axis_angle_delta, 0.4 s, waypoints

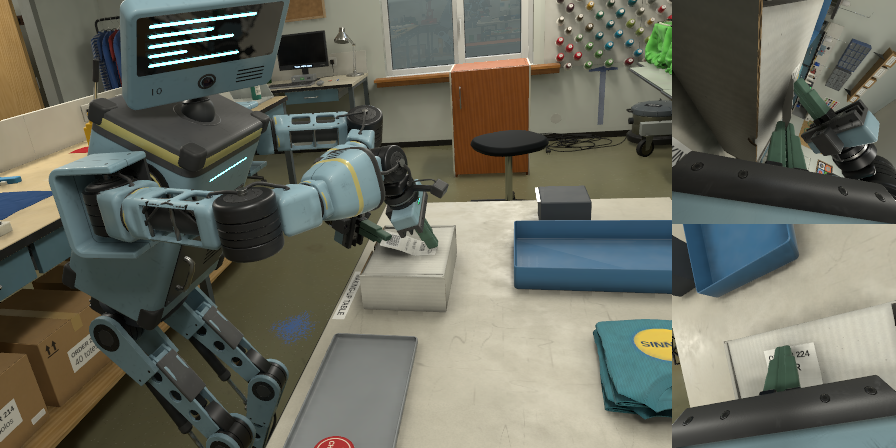R 603 -5 940, 33 33 -88, 4 -94 -34, 0. L 507 -10 948, 85 -48 -23, 26 1 96, 0. Base. Camera 787 -1050 1412, -32 87 -36, 95 30 -12

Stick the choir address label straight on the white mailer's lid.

right position: 0.0 0.0 -0.6; rotation: -0.42 0.90 0.08 0.4
left position: -0.2 -0.1 0.2; rotation: -0.02 0.06 -1.00 0.5; gripper: 1.4
base: 0.0 0.0 0.0
